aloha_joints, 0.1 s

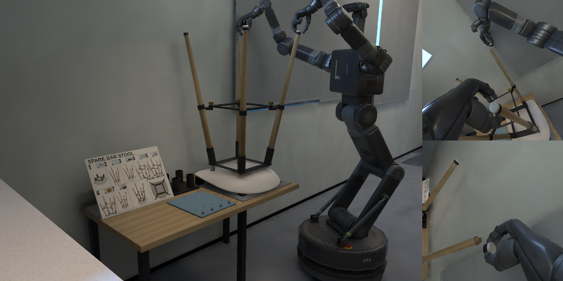R joints 116 47 -48 60 48 -105 5, 506 -493 1466, 16 -16 -97, 95 -23 20, 18, tips 15 29 124, 24 61 125, 7 63 125, -10 43 55, -22 42 51. L joints 125 11 -57 95 93 -91 46, 297 -93 1445, 17 -11 -98, -64 75 -19, 35, tips 15 -22 125, 24 -72 126, 6 -72 125, -10 -40 66, -22 -39 59. Torso joints 383. Base. Camera 1219 1861 1266, -20 -96 -21, -98 21 0
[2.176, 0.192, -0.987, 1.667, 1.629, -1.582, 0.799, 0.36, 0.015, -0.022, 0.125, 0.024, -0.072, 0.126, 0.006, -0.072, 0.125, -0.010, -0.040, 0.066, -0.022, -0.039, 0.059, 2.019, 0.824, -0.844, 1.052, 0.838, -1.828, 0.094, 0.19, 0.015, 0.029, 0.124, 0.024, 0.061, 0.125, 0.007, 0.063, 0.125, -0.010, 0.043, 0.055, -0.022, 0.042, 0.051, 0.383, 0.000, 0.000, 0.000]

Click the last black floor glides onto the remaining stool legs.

[2.174, 0.195, -0.987, 1.668, 1.629, -1.582, 0.797, 0.36, 0.015, -0.022, 0.125, 0.024, -0.072, 0.126, 0.007, -0.072, 0.125, -0.010, -0.040, 0.065, -0.021, -0.039, 0.059, 2.021, 0.819, -0.845, 1.047, 0.836, -1.828, 0.094, 0.03, 0.019, 0.049, 0.117, 0.021, 0.049, 0.121, 0.007, 0.055, 0.122, -0.010, 0.043, 0.056, -0.022, 0.042, 0.051, 0.383, 0.000, 0.000, 0.000]
